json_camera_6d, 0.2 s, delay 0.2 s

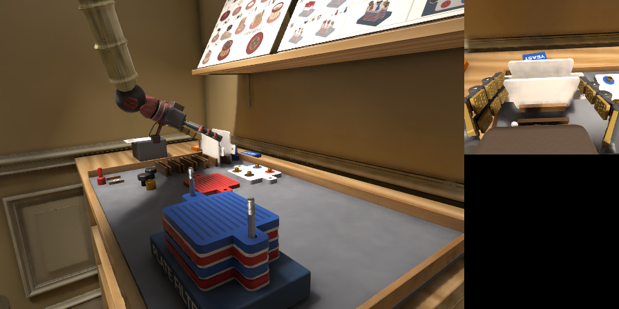R -73 -61 937, 76 35 55, 53 17 -83, 119. Camera 252, -4 -97 -23
{"arm": {"position": [-0.073, -0.061, 0.937], "rotation": [0.383, -0.922, 0.060, 0.529, 0.166, -0.833], "gripper": 0.119}}

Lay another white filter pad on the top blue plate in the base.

{"arm": {"position": [-0.074, -0.068, 0.935], "rotation": [0.383, -0.922, 0.059, 0.528, 0.166, -0.833], "gripper": 0.115}}
